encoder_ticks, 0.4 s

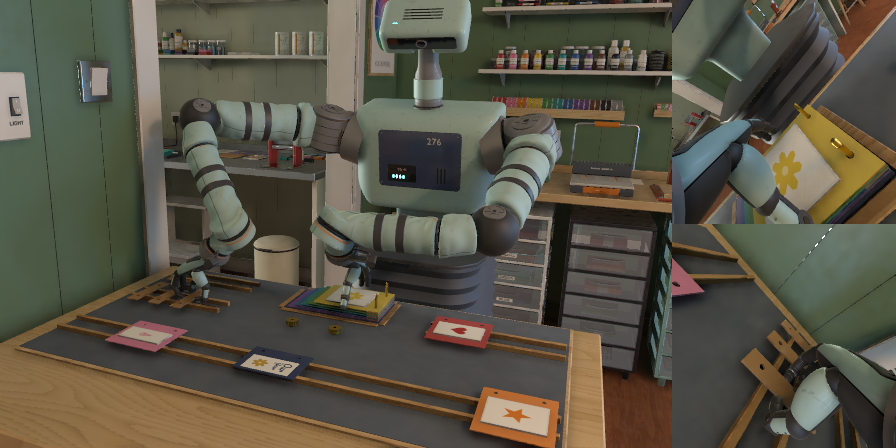R joints 91 72 -118 111 -147 97 -51, 428 -402 790, 0 -3 -100, 1 -100 3, 11, tips 15 22 90, 15 55 92, 5 37 58. L joints 74 12 -70 83 139 -113 -59, 310 -72 815, -3 -4 -100, 100 1 -3, 81, tips 13 26 95, 18 -104 95, 3 -105 96. Torso joints 213. Base. Camera 1408 341 1267, -89 -37 -24, -39 92 2
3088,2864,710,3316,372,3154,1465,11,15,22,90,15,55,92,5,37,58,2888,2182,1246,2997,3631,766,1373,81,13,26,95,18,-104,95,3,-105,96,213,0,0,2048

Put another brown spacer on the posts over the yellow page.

3088,2864,710,3316,372,3154,1465,0,15,24,89,15,50,91,5,37,55,2922,2219,1261,3039,3675,770,1411,81,14,26,94,18,-105,95,4,-104,97,213,0,0,2048
